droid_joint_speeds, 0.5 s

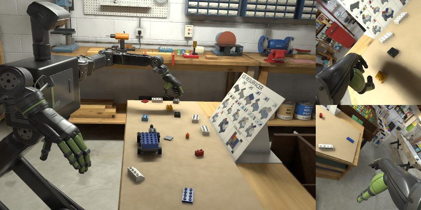R joints 95 100 -68 123 -91 79 -156, 354 -420 188, 0 0 -100, 100 0 0, 96, tips 15 -12 123, 21 106 124, 4 106 125, -13 107 122, -28 104 102. L joints 79 91 -78 95 87 -54 6, 452 522 73, 0 -1 -100, -100 -2 0, 15, tips 17 -26 107, 17 -68 108, 6 -44 74, -10 -40 66, -21 -39 59. Torso joints 323. Base. Camera 710 -975 563, -21 92 -33, 97 24 5

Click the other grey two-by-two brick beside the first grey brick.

[0.00, 0.00, 0.00, 0.00, 0.00, 0.00, 0.00, 0.00, 0.000, 0.000, 0.000, 0.000, 0.000, 0.000, 0.000, 0.000, 0.000, 0.000, 0.000, 0.000, 0.000, 0.000, 0.000, -0.11, -0.15, 0.00, -0.84, 0.59, 0.01, -1.02, 0.85, 0.000, 0.000, 0.000, 0.000, 0.000, 0.000, 0.000, 0.000, 0.000, 0.000, 0.000, 0.000, 0.000, 0.000, 0.000, 0.000, 0.000, 0.000, 0.000]
